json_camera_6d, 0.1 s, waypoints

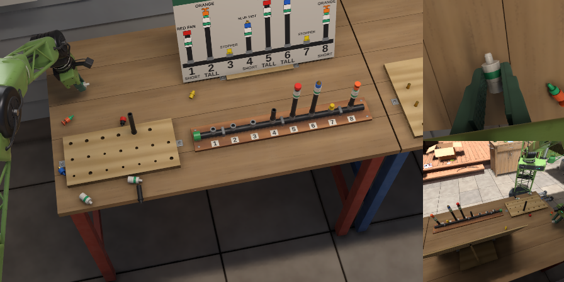R -435 -183 2063, 24 43 87, 28 83 -48, 20. Base. Camera 1736, -1 -50 -87
{"arm": {"position": [-0.435, -0.183, 2.063], "rotation": [0.930, -0.360, -0.077, 0.281, 0.830, -0.482], "gripper": 0.020}, "base": [0.000, 0.000, 0.000]}

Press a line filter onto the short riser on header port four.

{"arm": {"position": [-0.353, -0.183, 2.044], "rotation": [0.980, -0.057, -0.191, 0.001, 0.960, -0.280], "gripper": 0.000}, "base": [0.000, 0.000, 0.000]}
